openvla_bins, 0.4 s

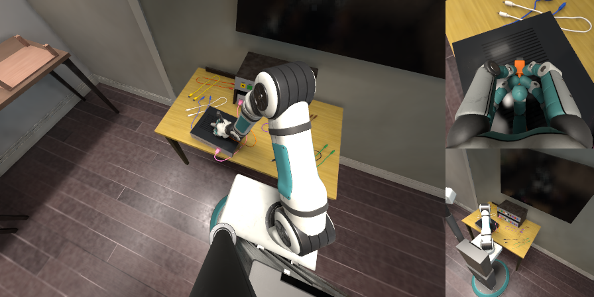R -35 -133 936, -46 -21 86, 81 30 50, 17, tips 0 -22 146, 21 -7 147, 6 3 142, 12 -17 93, -5 -5 142. Base. Camera 1637, 0 -42 -91

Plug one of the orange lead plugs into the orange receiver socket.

128 128 128 128 128 128 31 128 128 128 128 128 128 124 126 124 128 128 128 133 130 123 128 128 128
